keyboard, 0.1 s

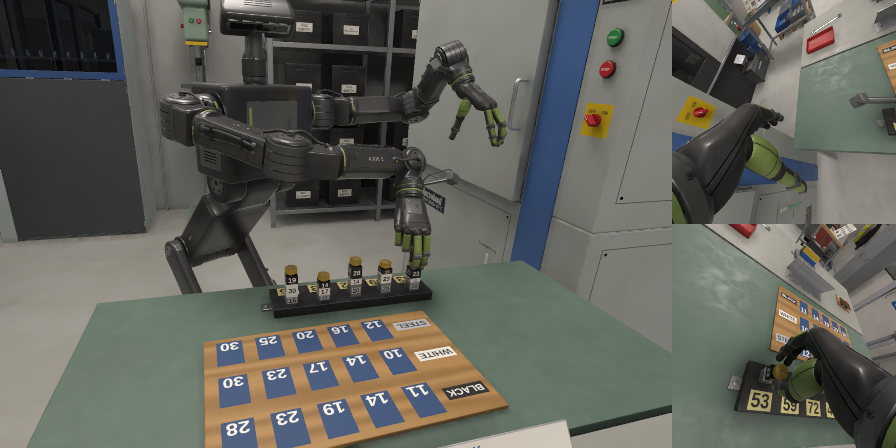R 191 387 843, 0 100 0, 2 0 -100, 28, tips 14 24 124, 24 67 126, 7 67 125, -10 42 56, -22 41 51. L 354 144 1061, 0 100 0, -71 0 70, 96, tips 15 12 123, 21 -106 124, 4 -106 125, -13 -107 122, -28 -104 102. Base. Camera 480, 1 34 94, 100 -3 0

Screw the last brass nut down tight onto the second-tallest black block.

R> a1 f1 q12 z9 middle 0 -1 0 little 1 -2 1
